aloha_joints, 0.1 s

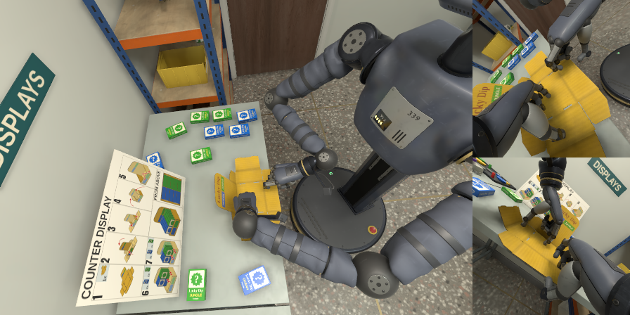R joints 39 27 -93 123 -23 -109 97, 414 -77 15, 39 -10 -91, 89 -22 41, 28, tips 16 17 106, 16 76 107, 6 44 74, -10 40 66, -22 39 60. L joints 60 11 -70 66 89 -73 -65, 527 -35 18, 2 4 -100, 34 94 5, 51, tips 15 -1 125, 15 -92 125, 6 -43 75, -10 -40 66, -21 -39 59. Torso joints 687. Base. Camera 590 194 829, -11 -49 -87, -91 39 -11
[1.051, 0.199, -1.217, 1.146, 1.548, -1.280, -1.139, 0.53, 0.015, -0.001, 0.125, 0.015, -0.092, 0.125, 0.006, -0.043, 0.075, -0.010, -0.040, 0.066, -0.021, -0.039, 0.059, 0.684, 0.478, -1.630, 2.143, -0.394, -1.895, 1.701, 0.29, 0.016, 0.017, 0.106, 0.016, 0.076, 0.107, 0.006, 0.044, 0.074, -0.010, 0.040, 0.066, -0.022, 0.039, 0.060, 0.687, 0.000, 0.000, 0.000]

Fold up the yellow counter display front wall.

[1.051, 0.193, -1.227, 1.137, 1.537, -1.279, -1.134, 0.54, 0.015, -0.001, 0.125, 0.015, -0.094, 0.126, 0.006, -0.044, 0.074, -0.010, -0.040, 0.066, -0.021, -0.039, 0.059, 0.659, 0.473, -1.635, 2.087, -0.417, -1.857, 1.736, 0.29, 0.016, 0.017, 0.106, 0.016, 0.076, 0.107, 0.006, 0.044, 0.074, -0.010, 0.040, 0.066, -0.021, 0.039, 0.059, 0.687, 0.000, 0.000, 0.000]
